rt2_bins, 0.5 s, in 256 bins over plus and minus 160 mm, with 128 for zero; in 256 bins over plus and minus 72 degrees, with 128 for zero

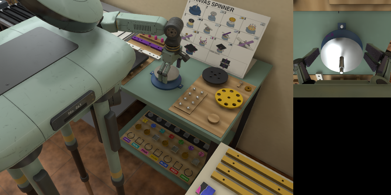R 594 -58 46, 0 0 -100, -100 1 0, 120. Base. Camera -212 -548 836, 55 44 -71, 61 -79 -1

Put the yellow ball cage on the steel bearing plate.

0 139 67 149 128 128 128 0 128 128 128
